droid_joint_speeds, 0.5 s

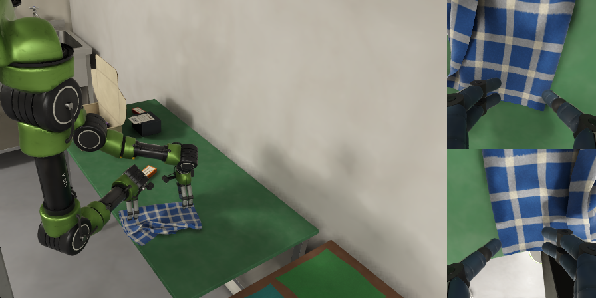R joints -35 -5 93 37 -55 125, 387 73 45, 3 13 -99, -22 -97 -13, 54, tips 0 -36 146, 12 35 147, -12 35 147. L joints -25 30 48 -32 -85 -73, 594 24 45, -1 -14 -99, 23 96 -14, 55, tips 0 37 146, 12 -35 147, -12 -35 146. Torso joints 795. Base. Camera -82 -1055 1071, 53 67 -52, 81 -57 9

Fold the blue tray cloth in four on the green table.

[-0.07, 0.10, -0.16, -0.19, -0.05, 0.13, 0.57, 0.000, 0.000, 0.000, 0.000, 0.000, 0.000, 0.000, 0.000, 0.000, -0.10, 0.16, -0.42, -0.20, 0.07, 0.23, 0.56, 0.000, 0.000, 0.000, 0.000, 0.000, 0.000, 0.000, 0.000, 0.000, 0.000, 0.000, 0.000, 0.000]
